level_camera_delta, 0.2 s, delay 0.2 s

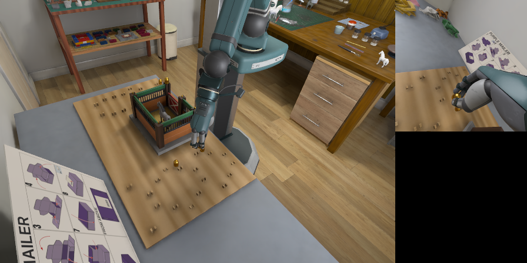R 41 525 482, 0 100 0, -41 0 -91, 9, tips 15 32 124, 25 55 126, 7 58 125. Base. Camera 653, 4 70 71, 100 -6 0

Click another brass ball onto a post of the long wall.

R403451547500520501491t502512496i498495498m500496498 B500500500
